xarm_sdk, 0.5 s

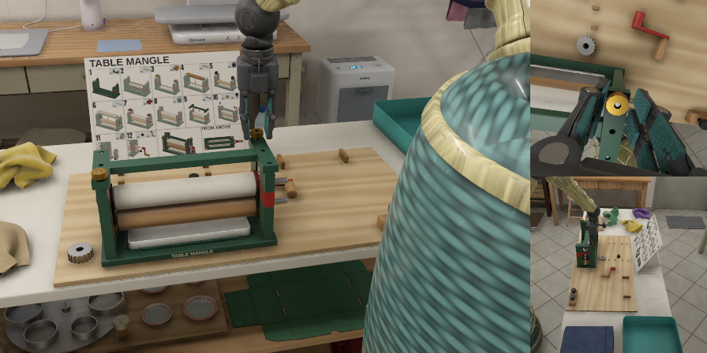R 636 -425 235, -2 0 -100, -79 -62 1, 34. Base. Camera 65 462 706, 46 -74 -49, -84 -54 2
arm.set_servo_cartesian([635.6, -424.8, 235.3, 179.4, 0.7, -51.9])
arm.set_gripper_position(257)
base.move(0.0, 0.0, 0.0)

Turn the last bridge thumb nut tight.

arm.set_servo_cartesian([635.2, -424.3, 234.8, 179.7, 1.0, 9.9])
